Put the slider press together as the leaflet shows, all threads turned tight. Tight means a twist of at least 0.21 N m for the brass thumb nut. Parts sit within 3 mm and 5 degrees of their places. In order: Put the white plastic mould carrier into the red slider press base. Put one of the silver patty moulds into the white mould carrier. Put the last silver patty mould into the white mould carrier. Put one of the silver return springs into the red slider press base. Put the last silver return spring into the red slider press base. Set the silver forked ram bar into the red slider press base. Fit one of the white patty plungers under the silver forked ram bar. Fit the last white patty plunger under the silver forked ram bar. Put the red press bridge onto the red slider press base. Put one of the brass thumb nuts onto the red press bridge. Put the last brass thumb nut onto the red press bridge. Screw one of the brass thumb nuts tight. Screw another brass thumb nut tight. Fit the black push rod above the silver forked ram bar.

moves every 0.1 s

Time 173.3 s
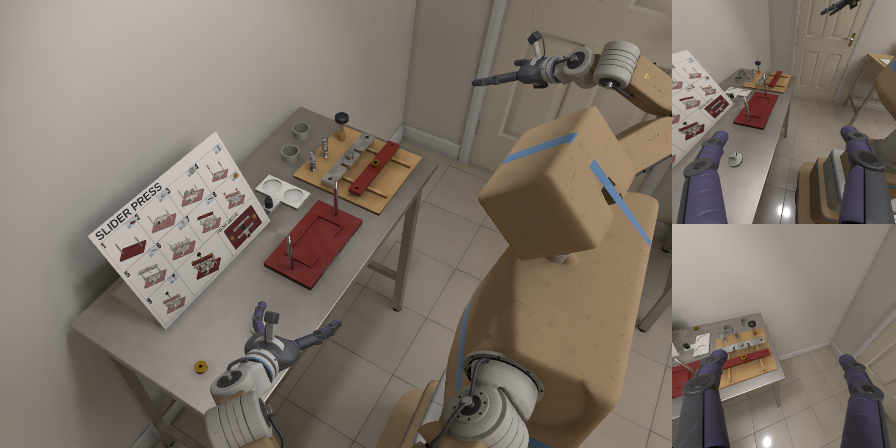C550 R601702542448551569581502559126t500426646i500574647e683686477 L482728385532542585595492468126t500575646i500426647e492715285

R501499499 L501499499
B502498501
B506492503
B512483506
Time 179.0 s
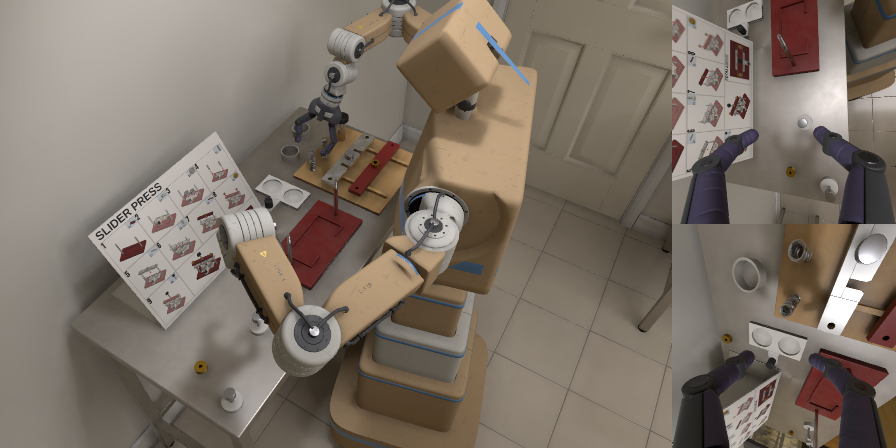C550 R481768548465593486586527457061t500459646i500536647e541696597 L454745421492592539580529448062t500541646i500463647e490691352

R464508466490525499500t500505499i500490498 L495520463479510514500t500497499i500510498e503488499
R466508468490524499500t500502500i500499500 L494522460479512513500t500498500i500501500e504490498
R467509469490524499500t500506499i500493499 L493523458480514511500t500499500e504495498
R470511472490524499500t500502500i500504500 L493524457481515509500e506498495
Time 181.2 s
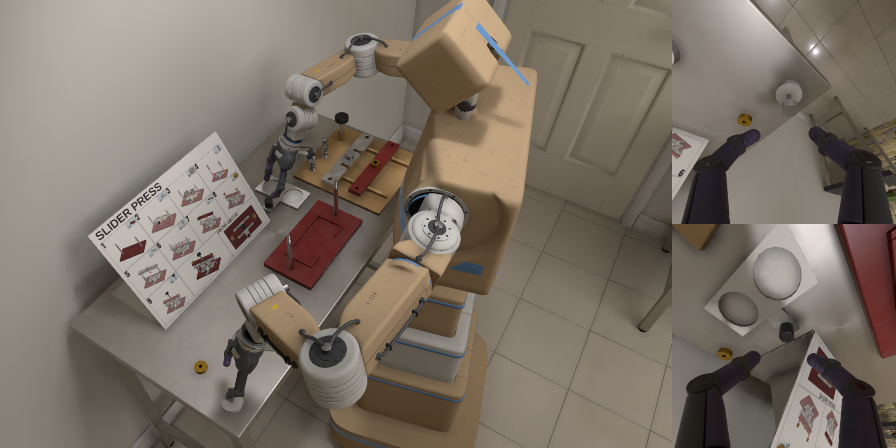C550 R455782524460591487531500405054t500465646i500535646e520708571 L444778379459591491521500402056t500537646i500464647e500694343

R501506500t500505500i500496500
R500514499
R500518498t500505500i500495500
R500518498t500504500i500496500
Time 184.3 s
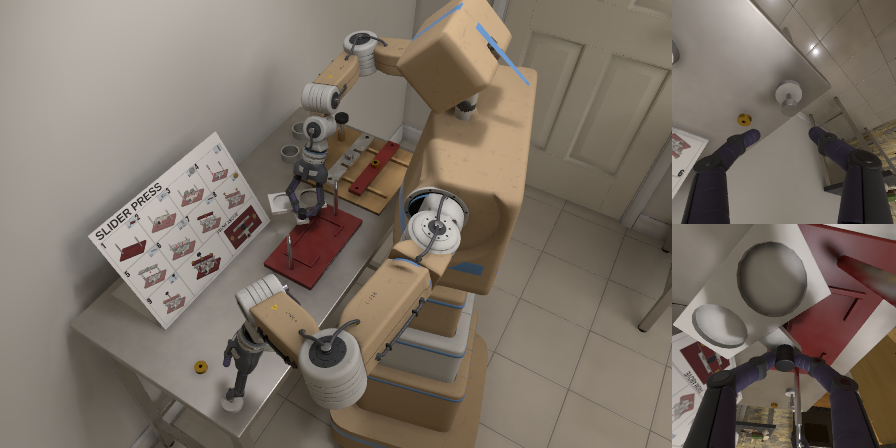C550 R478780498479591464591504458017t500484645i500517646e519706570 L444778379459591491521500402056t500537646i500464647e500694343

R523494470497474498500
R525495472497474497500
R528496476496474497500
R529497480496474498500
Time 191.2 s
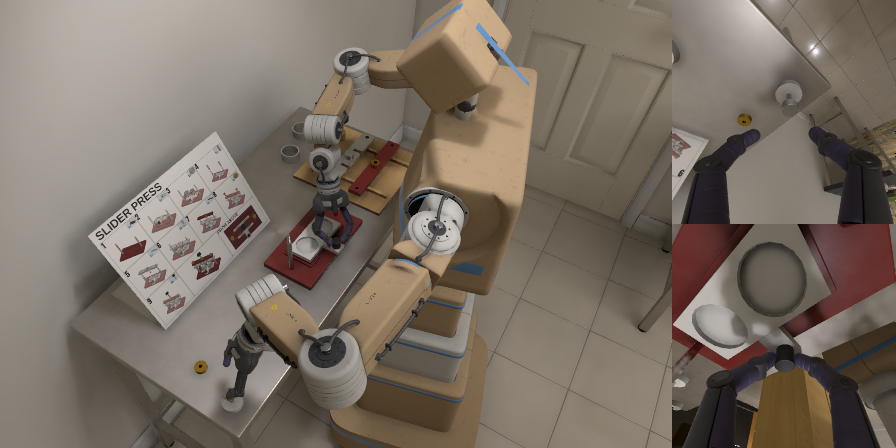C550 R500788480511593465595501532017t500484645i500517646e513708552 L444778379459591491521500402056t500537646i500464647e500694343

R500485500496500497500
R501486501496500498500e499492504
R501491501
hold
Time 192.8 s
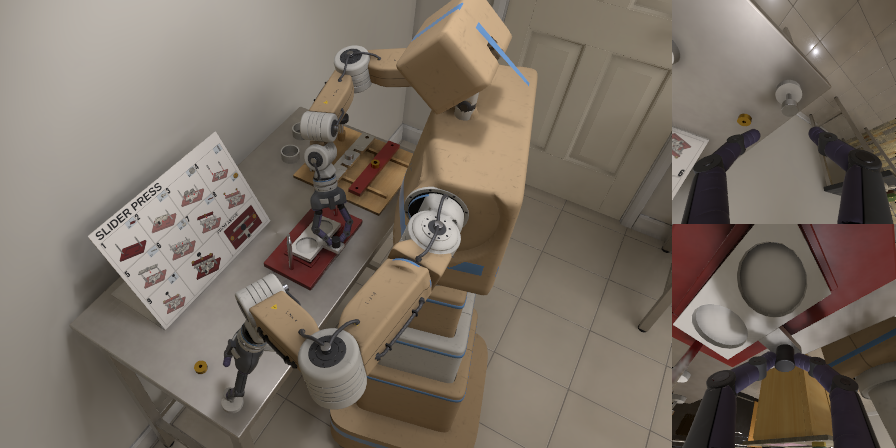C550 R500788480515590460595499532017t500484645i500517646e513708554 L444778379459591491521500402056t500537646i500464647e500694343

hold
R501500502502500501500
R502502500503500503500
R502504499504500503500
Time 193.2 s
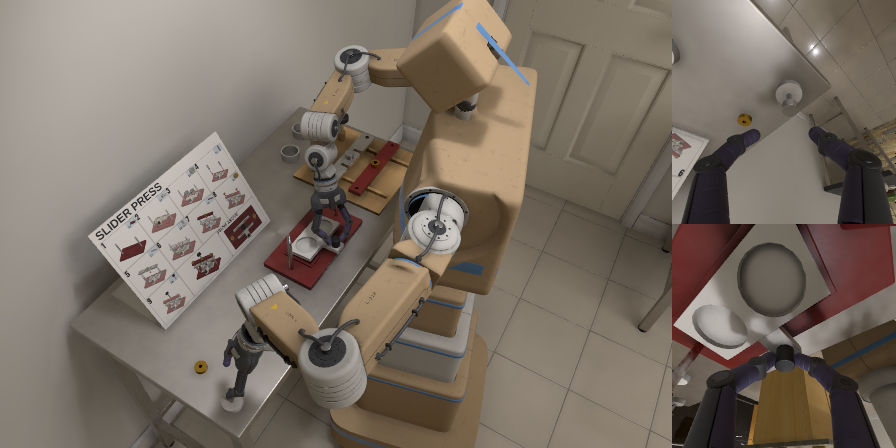C550 R500789481513592462595500532017t500484645i500517646e513708554 L444778379459591491521500402056t500537646i500464647e500694343

R503504499504500503500
R502504499504500503500
R502504499
R502503500501500501500
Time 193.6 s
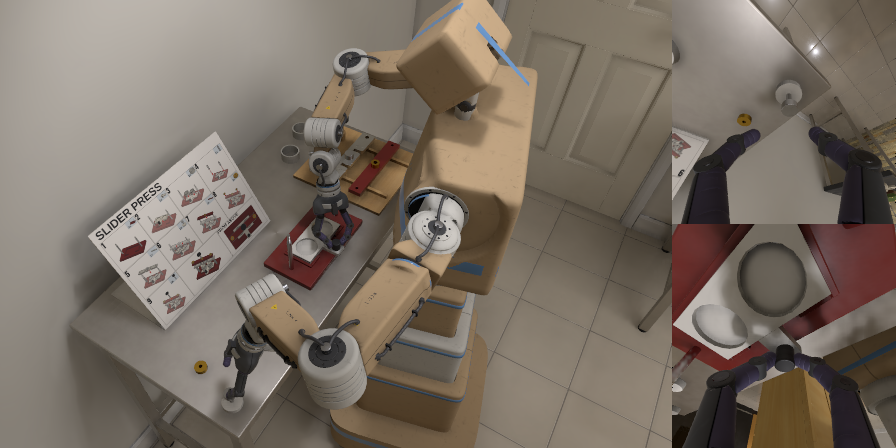C550 R500791480510594467595501532017t500484645i500517646e512708551 L444778379459591491521500402056t500537646i500464647e500694343

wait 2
R502501500t500514494i500479491
Rt500501500i500498500
Rt500498500i500502500
R501498501t500496500i500503500
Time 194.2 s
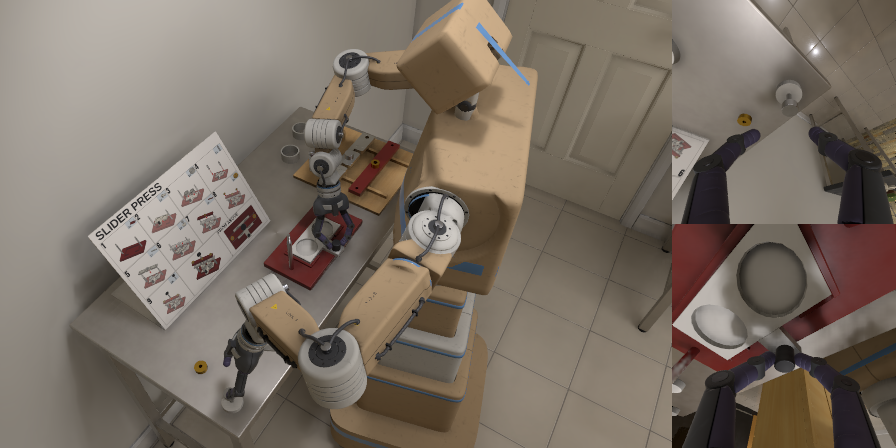C550 R500792480510594467595501532021t500482646i500519646e512708551 L444778379459591491521500402056t500537646i500464647e500694343

R501489502t500490500i500509500
R500479503500501500500t500477500i500523500
R498476507501508500500t500469500i500531500 L502497501
R494478510501515499500t500477500i500524500
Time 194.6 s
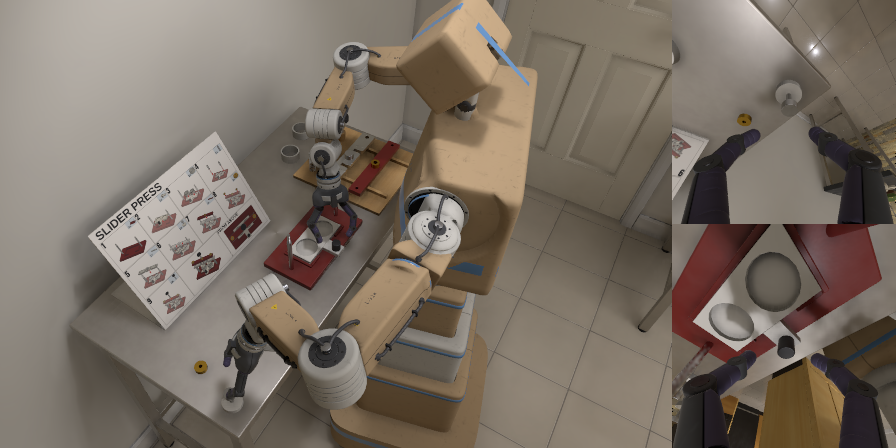C550 R499784482507594467597501524074t500454646i500544647e512705553 L444777379459591491521500402056t500537646i500464647e500694343

R486479518502522499500t500488500
R480480525502526500500i500504500
R477483530502527501500
R476486534503527501500
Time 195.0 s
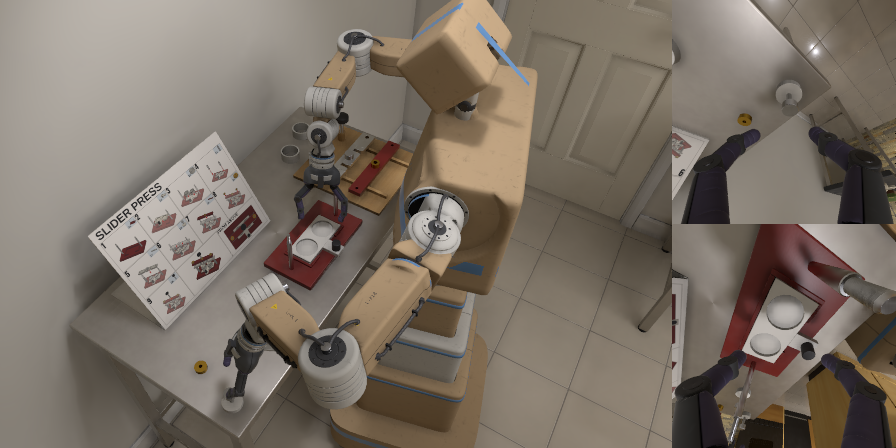C550 R489776493495595469599501487088t500448646i500552647e514701561 L444777379459591491521500402056t500537646i500464647e500694343

R477488538503527501500
R477490540502527501500
R479493543502528501500
R481495546501528501500
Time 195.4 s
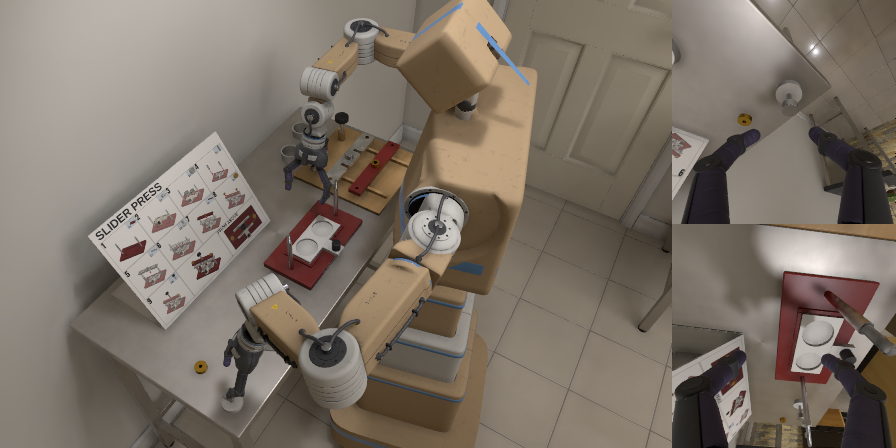C550 R479773511483596477585503448088t500448646i500552647e518698570 L444777379459591491521500402056t500537646i500464647e500694343

R483497548501527501500
R485499549501527500500
R487501551500527500500
R489503552500527499500
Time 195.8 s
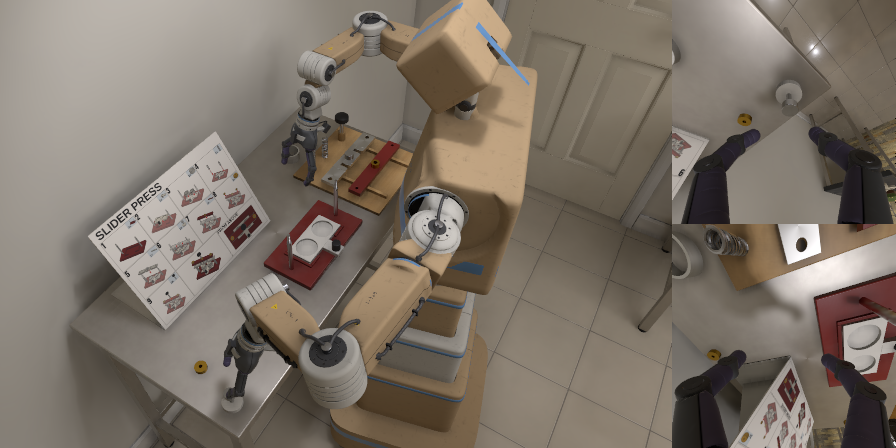C550 R472773533475596485557502418088t500448646i500552647e524698580 L444777379459591491521500402056t500537646i500464647e500694343

R491506555500528499500
R493507554500528498500e512500514
R494508554499528498500
R495509552499527498500
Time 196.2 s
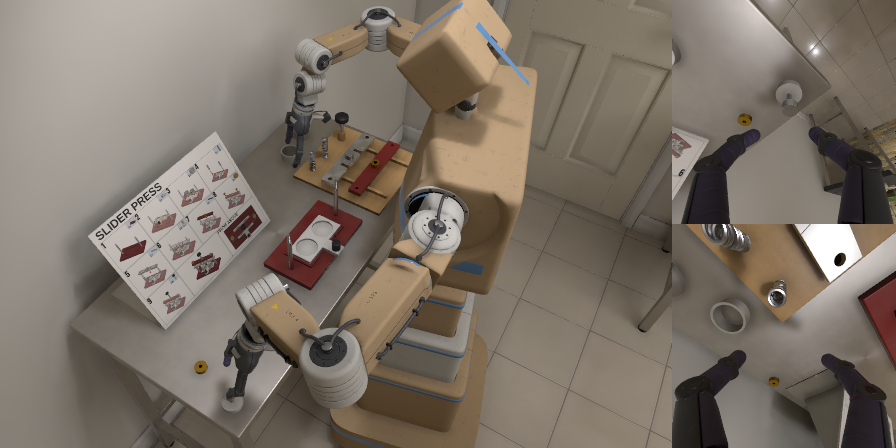C550 R468776553474596494525500403088t500448646i500552647e530699587 L444777379459591491521500402056t500537646i500464647e500694343

R497512550500527497500
R497512545500527497500
R498513536500526497500
R499514527501524498500
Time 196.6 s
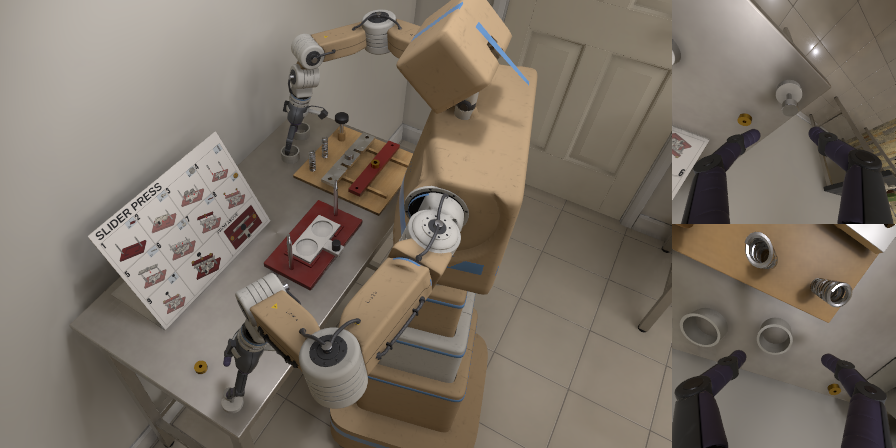C550 R467783574479598503480499402088t500448646i500552647e531702588 L444777379459591491521500402056t500537646i500464647e500694343

R500514513501515499500
R500514505501508500500
R500508502
R501502500
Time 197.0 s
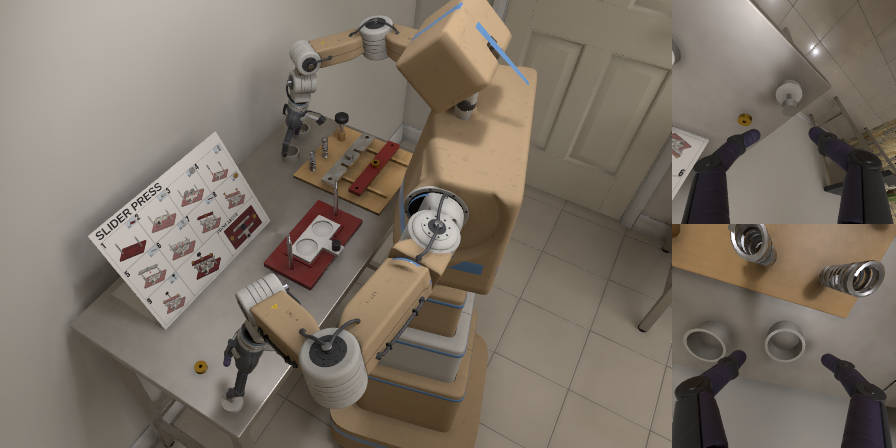C550 R466788577480598506469500405088t500448646i500552647e530705586 L444777379459591491521500402056t500537646i500464647e500694343

hold
R502499500500500500500
hold
R501500500t500509500i500494500
R500506500t500515500i500488500
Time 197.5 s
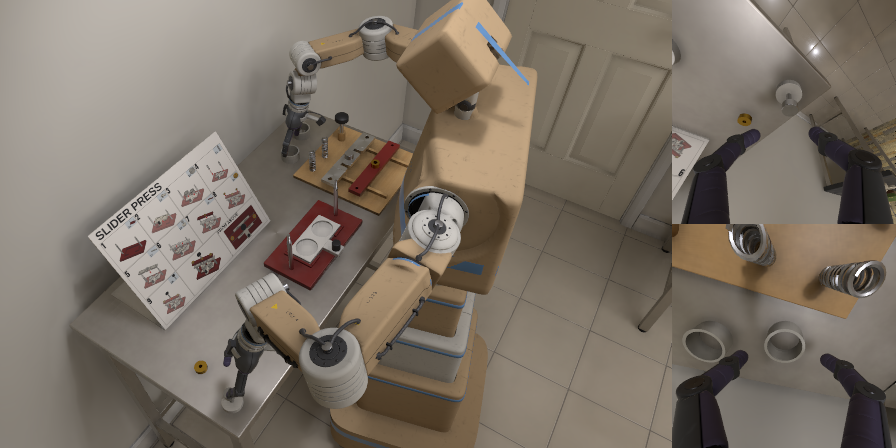C550 R466789577480598506469500405080t500453646i500549647e529705586 L444777379459591491521500402056t500537646i500464647e500694343

R500512500t500512500i500488500
R500514500i500488500
R500514501i500488500
R501512501t500510500i500488500
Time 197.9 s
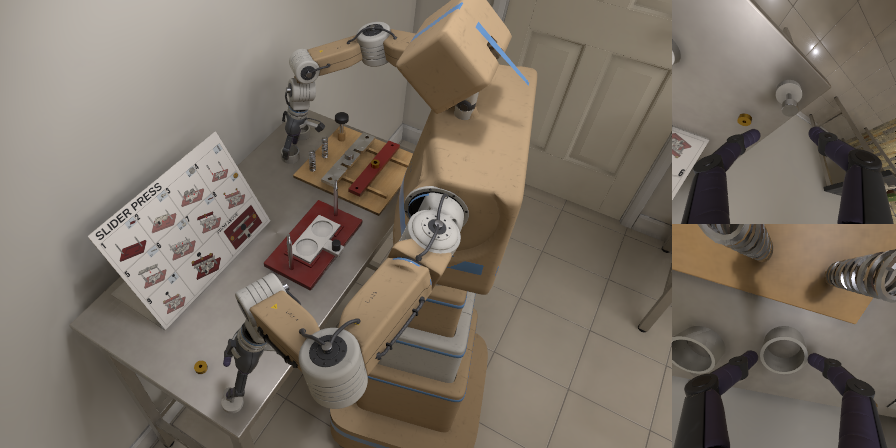C550 R465795577481598506469500405056t500462646i500534647e528708584 L444777379459591491521500402056t500537646i500464647e500694343

R501509500t500503500i500497500
R502505500t500507499i500492498
Rt500507498i500490497
Rt500510498i500487497
Rt500510498i500486497
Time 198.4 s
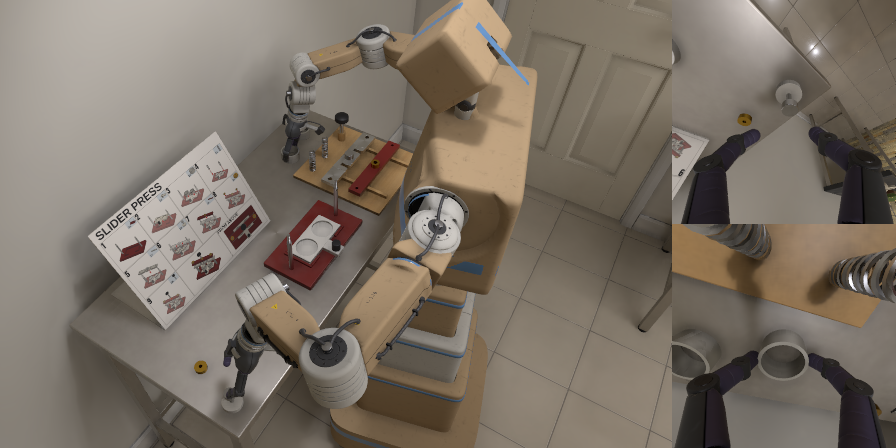C550 R465797577480598506470500405052t500465646i500533646e528710583 L444777379459591491521500402056t500537646i500464647e500694343

Rt500511498i500484497
Rt500512498i500483497
Rt500513498i500482496
Ri500481496
Rt500514497i500479495
Rt500515497i500478495
Rt500516497i500476494
hold
R501498500
R502489498500499500500
R503478494500497500500
R507475477500493500500
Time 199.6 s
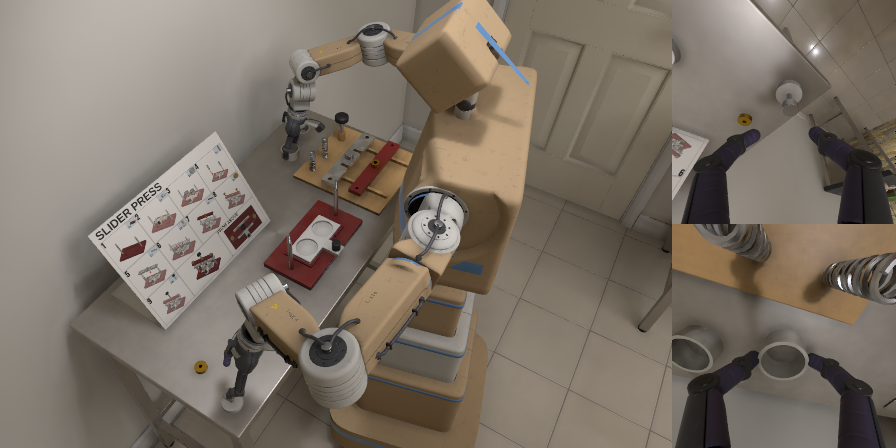C550 R466793575480598506471500404051t500465646i500533646e529708584 L444777379459591491521500402056t500537646i500464647e500694343

R510479460500490500500
R513484449500490500500e491489492
R515488446500491500500e488484488
R517490447500492499500e486483484
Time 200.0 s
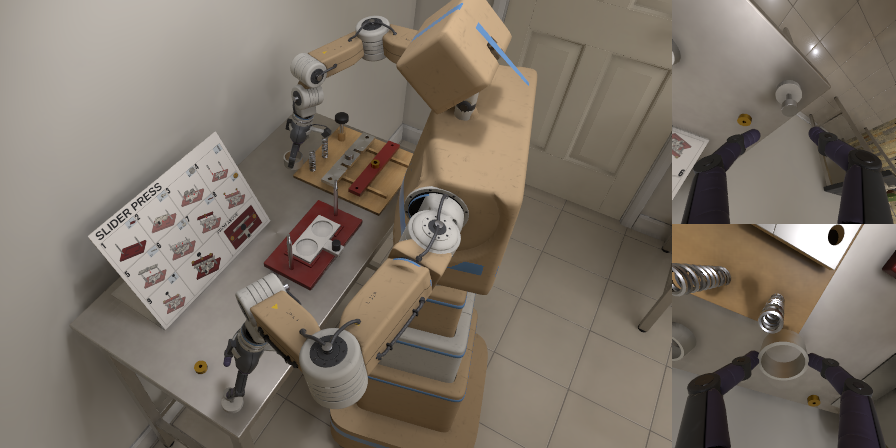C550 R470786556479598504485501401051t500465646i500533646e526703582 L444777379459591491521500402056t500537646i500464647e500694343

R518491446500492499500e483482478
R519493448500492498500e482486474
R519493447499492498500e481484470
R519493448499492497500e483487468
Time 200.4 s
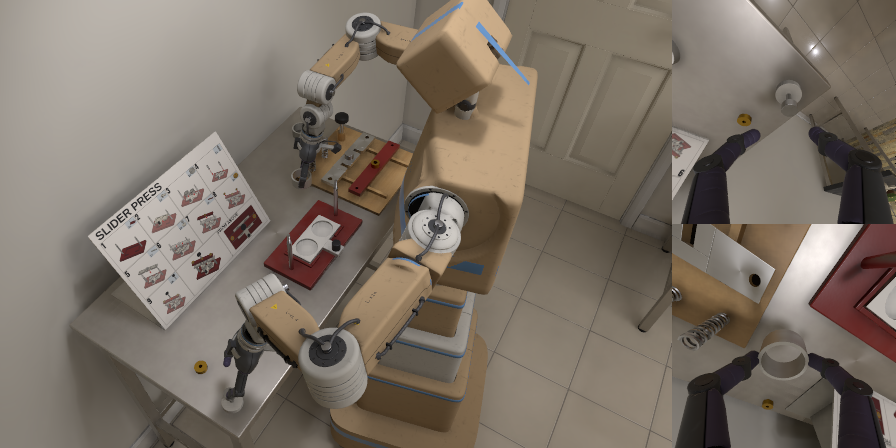C550 R477784533480598502496501400051t500465646i500533646e519696572 L444778379459591491521500402056t500537646i500464647e500694343

R520492448500492497500e484486463
R521494449500492496500e485490460
R522496449500491495500e487490457
R520499451500490495500e490490457
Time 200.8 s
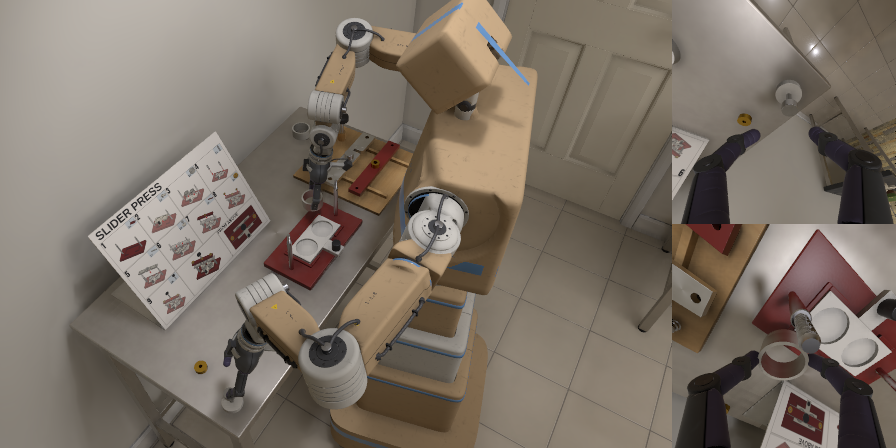C550 R485782512485599500507501400051t500465646i500533646e512691555 L444777379459591491521500402056t500537646i500464647e500694343

R518504457499490495500
R513509471499492496500
R507512487499495498500
R504510497
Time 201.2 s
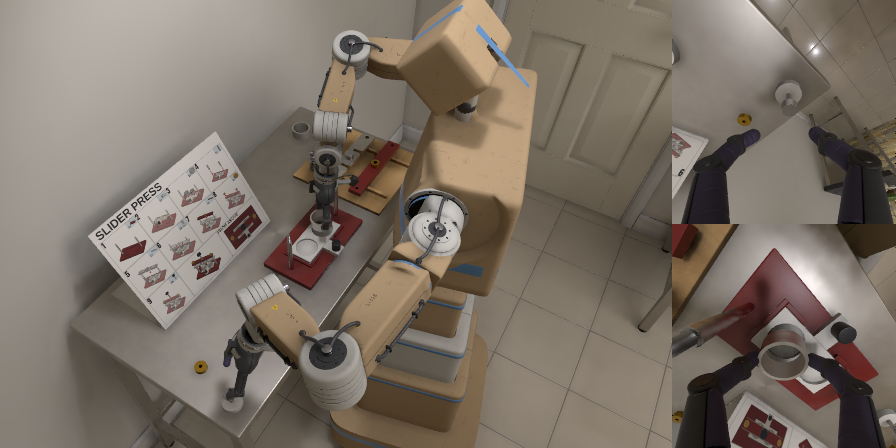C550 R491785496491600498520500402051t500465646i500533646e510692544 L444777379459591491521500402056t500537646i500464647e500695343

hold
hold
hold
hold
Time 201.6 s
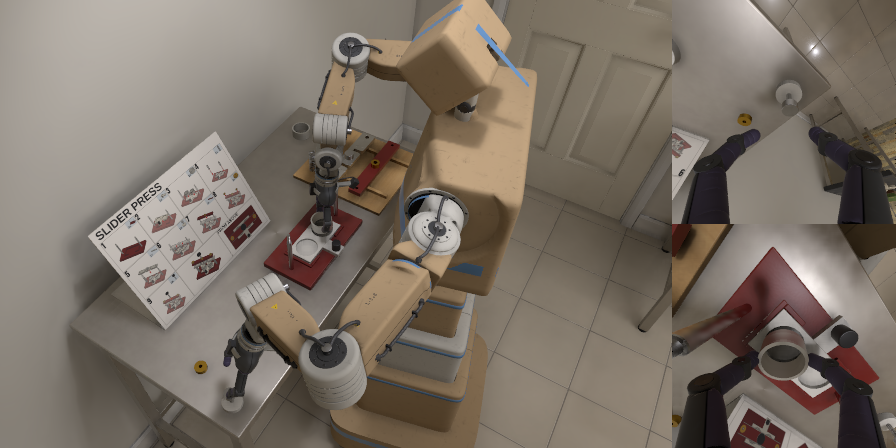C550 R491786496491600498521500402051t500465646i500533646e510693544 L444777379459591491521500402056t500537646i500464647e500695343

R501500501
R502502500501500500500
R502504500
R502504500
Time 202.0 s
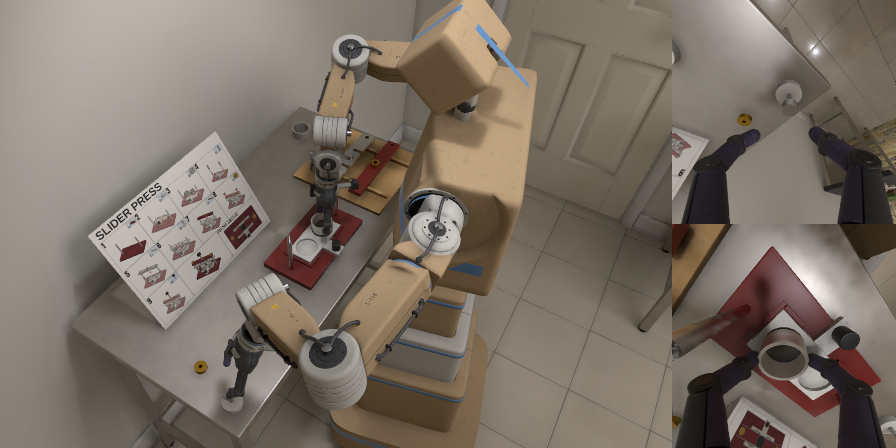C550 R491788496491600499521501402051t500465646i500533646e510694543 L444777379459591491521500402056t500537646i500464647e500695343

R501503501
R500502501
R500500500
R500499500
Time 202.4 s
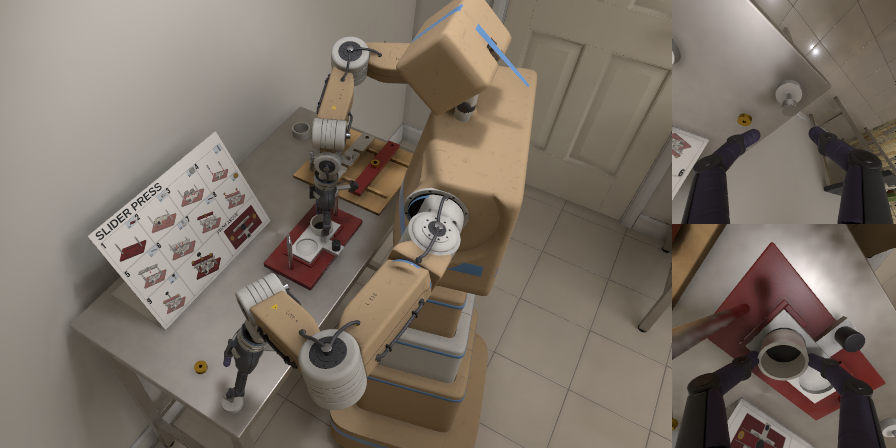C550 R491789496491600499521501402051t500465646i500533646e510695542 L444777379459591491521500402056t500537646i500464647e500695343

R500499500499500501500
R502500501499500504500
R504501501499500506500
R504501501498500507500
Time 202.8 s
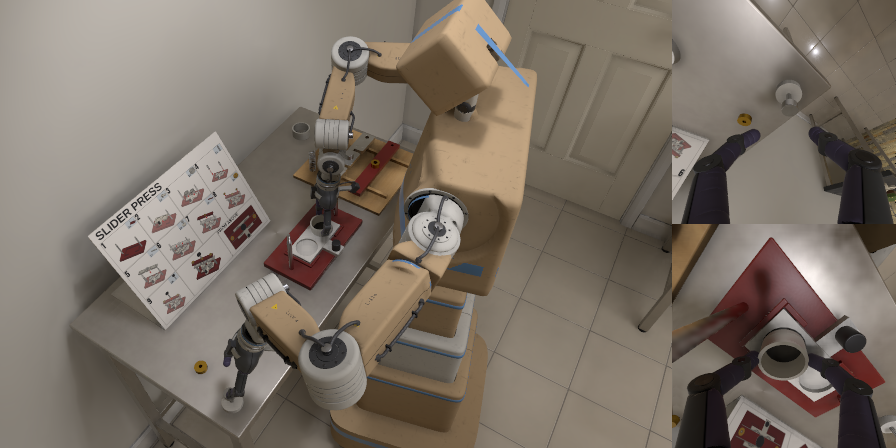C550 R491790496486599498521501402051t500465646i500533646e510695544 L444777379459591491521500402056t500537646i500464647e500695343

R504501501498500506500
R503502502499500504500
R502502501500500503500
hold
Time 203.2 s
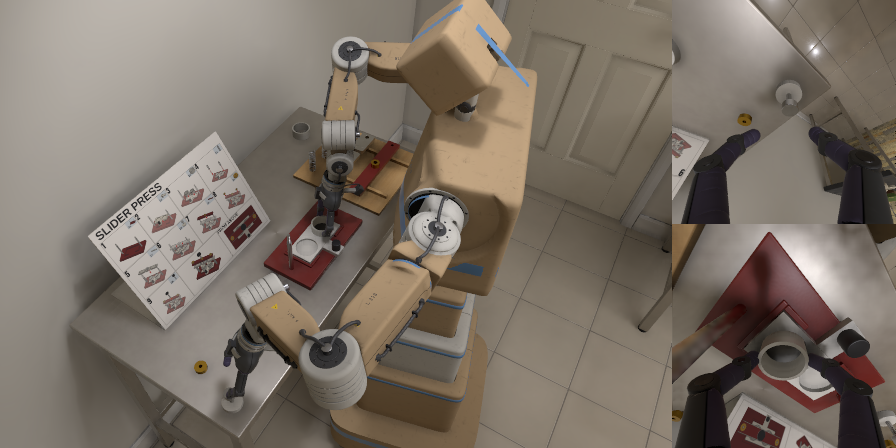C550 R491791496480598496521500402051t500465646i500533646e510697545 L444777379459591491521500402056t500537646i500464647e500695343

hold
R502499501t500514497i500480495
R502500501t500506499i500491499
Rt500499500i500501500
R502497501t500497500i500503500
R502489501t500496500i500504500
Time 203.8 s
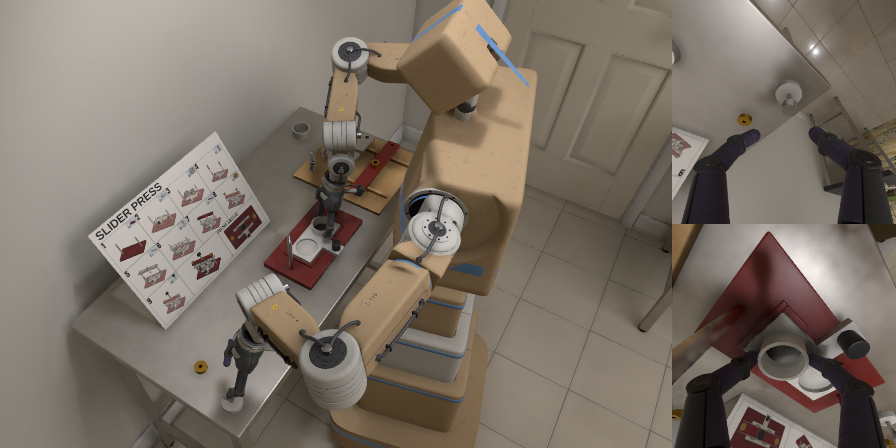C550 R492791496480598496521501402056t500463646i500535646e510697545 L444777379459591491521500402056t500537646i500464647e500695343

R501480502500501500500t500486500i500515500
R499476509501505501500t500485500i500517500
R496477519501511502500i500513500
R492481533501515503500t500496500
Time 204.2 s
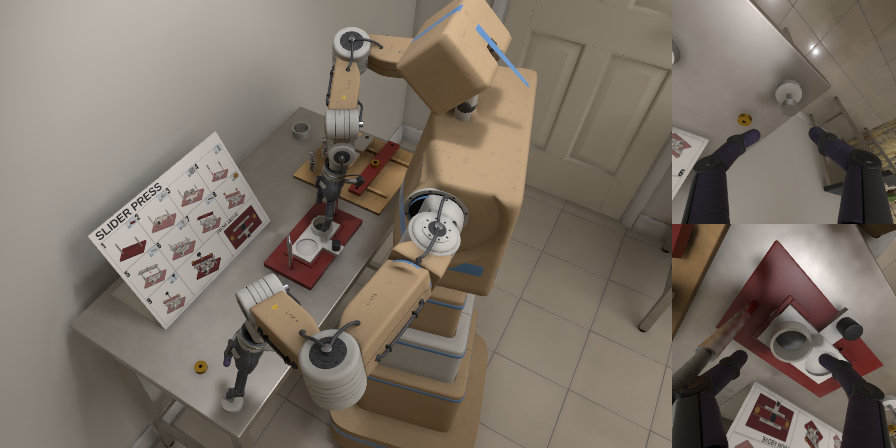C550 R491782500478598499513502401086t500448646i500550647e511691548 L444777379459591491521500402056t500537646i500464647e500695343

R489486545502516503500e507484527
R488490552502515503500e509479526
R489492554502514503500e511483528
R491494553502513503500
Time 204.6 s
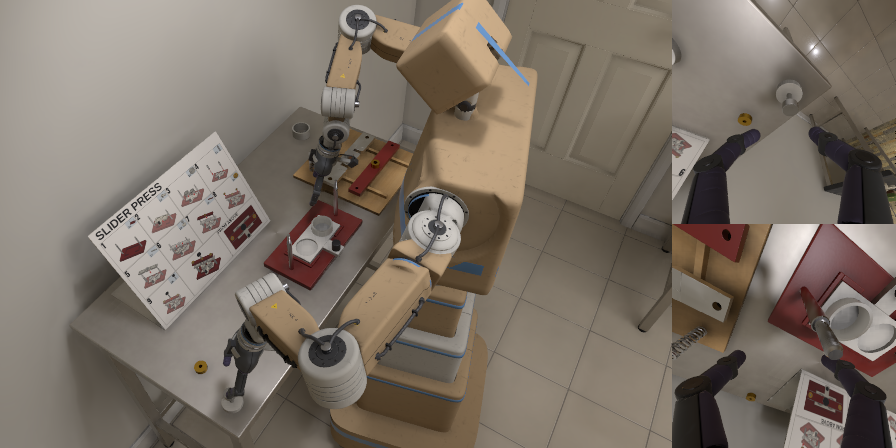C550 R485778521474596506490504401088t500447646i500552647e515683561 L444777379459591491521500402056t500537646i500464647e500694343

R492495554502513503500
R492496555502512503500
R493498555502512503500
R494499555501512503500
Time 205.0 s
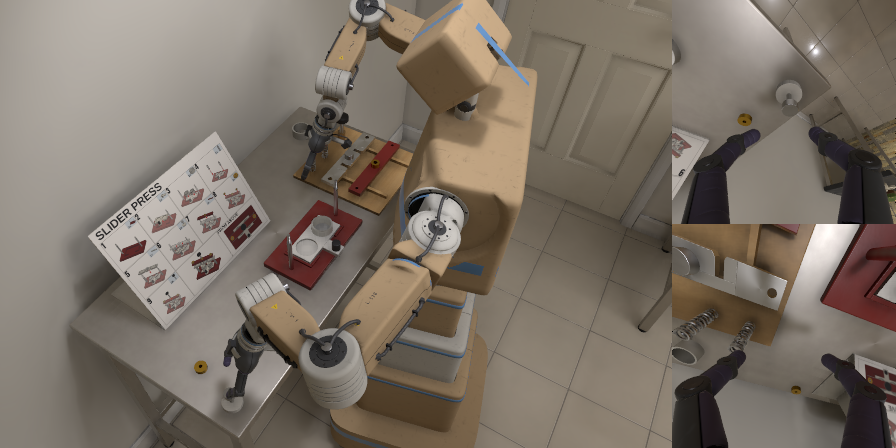C550 R481777544472595514472506404088t500447646i500552647e522683575 L444777379459591491521500402056t500537646i500464647e500694343

R495500555501513503500
R496501556501513503500
R496502555501512504500
R496503554501512504500
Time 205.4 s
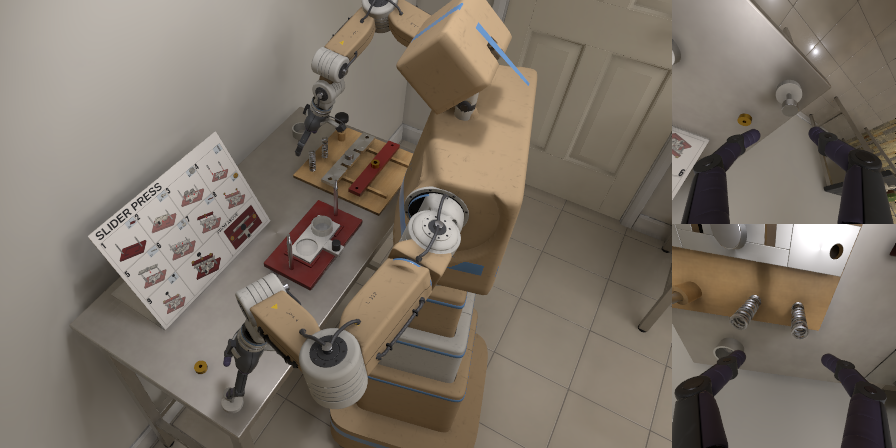C550 R479778568471594520455505411088t500447646i500552647e532685588 L444777379459591491521500402056t500537646i500464647e500694343

R496504555501513504500
R495506553500514504500
R495508553500515504500e511508510
R495512546501515504500e503511504
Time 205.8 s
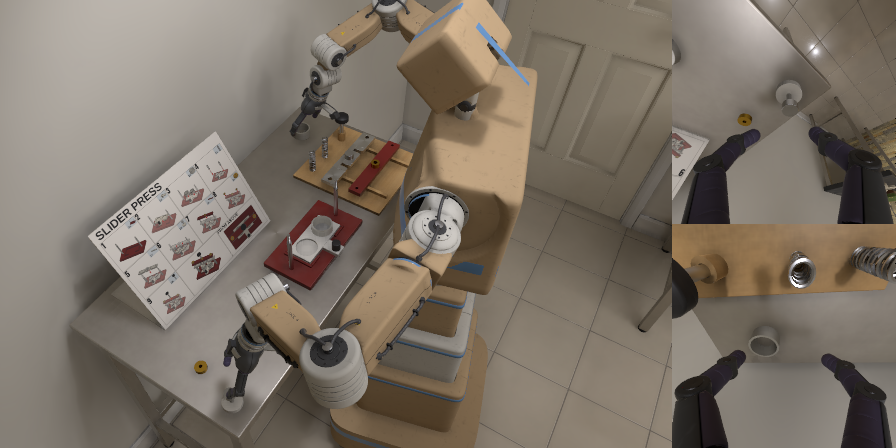C550 R476781592471592526437502422089t500447646i500552647e539689594 L444777379459591491521500402056t500537646i500464647e500694343

R495515535501514504500e498514500
R496515520501510503500e495514497
R498514508501505502500e494510495
R500508501
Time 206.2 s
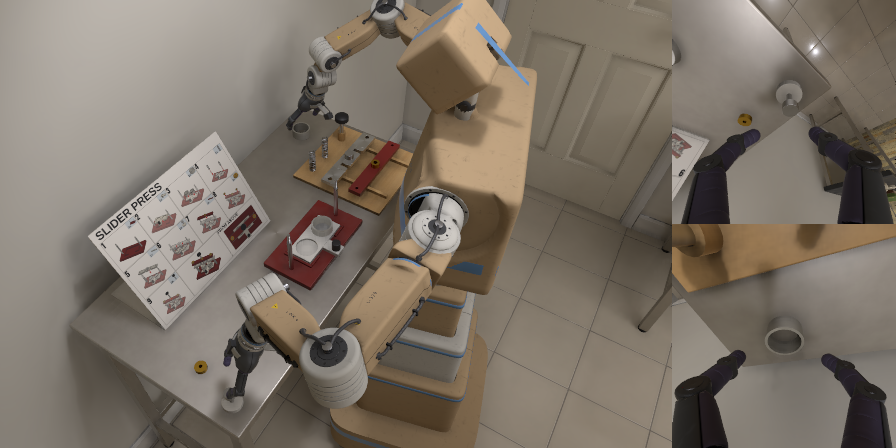C550 R475787602472591531426501432089t500447646i500552647e538694594 L444777379459591491521500402056t500537646i500464647e500694343

hold
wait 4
R501499500
hold
R501499499
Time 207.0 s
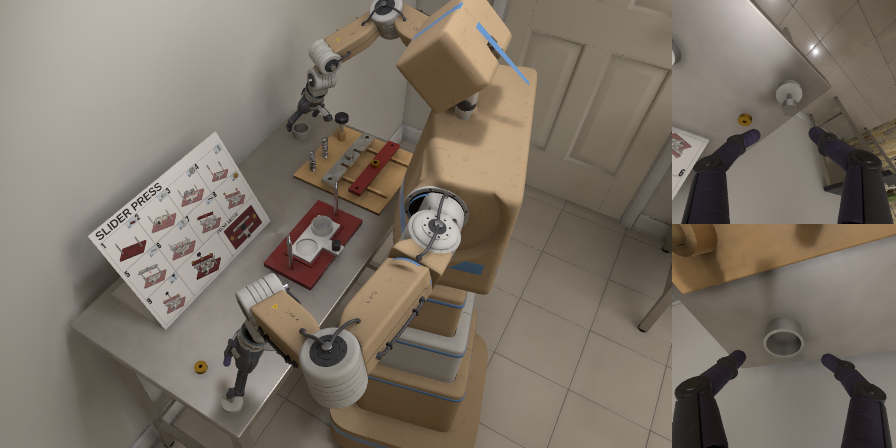C550 R474788602472591531426500433089t500447646i500552647e537694594 L444777379459591491521500402056t500537646i500464647e500694343

hold
hold
hold
R500506502t500513500i500488500
R499514504
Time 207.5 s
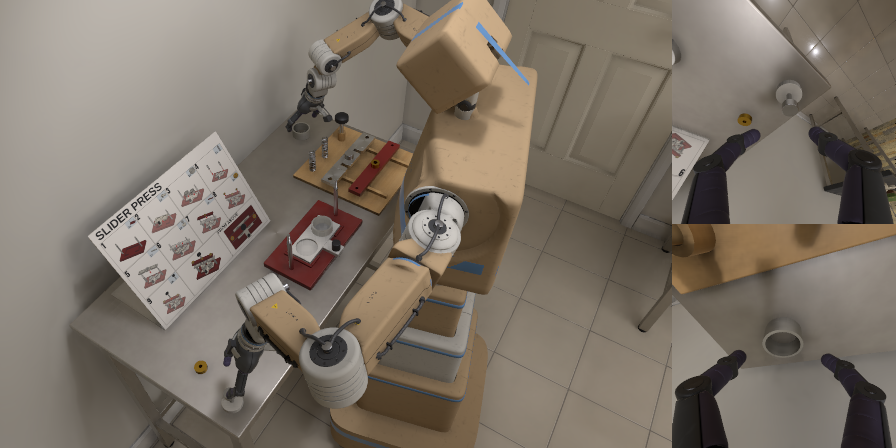C550 R474789602472591531426500433088t500448646i500552647e537695593 L444777379459591491521500402056t500537646i500464647e500694343

R499516504i500488500
R500514503t500504500i500488500
R500511502t500502500i500488500
R500509502t500508500i500489500
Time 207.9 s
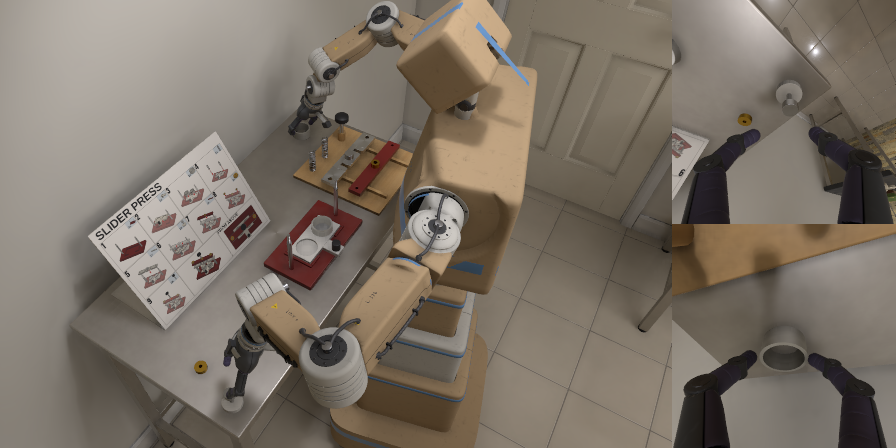C550 R473796604472591531426501433057t500461646i500534647e536699592 L444777379459591491521500402056t500537646i500464647e500694343

R500505501t500512500i500501500
Rt500505499i500493498
Rt500508498i500481495
Rt500511497i500471492
